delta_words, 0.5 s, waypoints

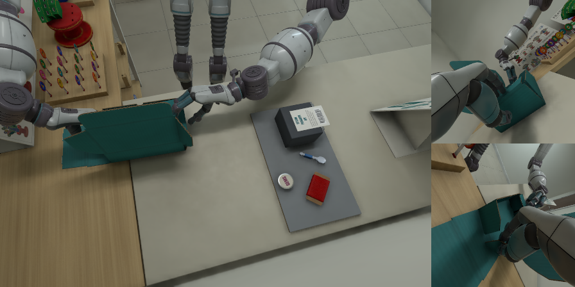R -336 759 325, 25 88 -41, 85 1 53, 0, tips 22 48 152, 31 65 154, 7 66 154. L -72 739 415, -59 70 -39, 72 68 14, 47, tips 21 -26 153, 30 -94 154, 6 -94 154. Base. Camera 1633, 4 92 40, 100 -4 0

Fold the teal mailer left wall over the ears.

R down 4 near 1 tipaway 0 open 1t506529488i498482492m500490495 L left 22 up 1 near 15 tipnear 3 ccw 3 tipright 16 close 20t500496500i500505500m500504500 B500500500
